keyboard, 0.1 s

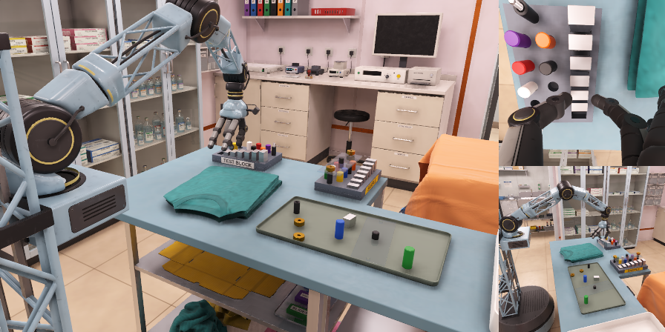R -55 450 1517, -1 100 -4, -51 -4 -86, 32, tips 0 -29 176, 30 123 158, 0 26 178, -30 124 158. Base. Camera 537, 0 34 94, 100 0 0

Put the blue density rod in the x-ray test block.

> d10 r8 s23 e3 x12
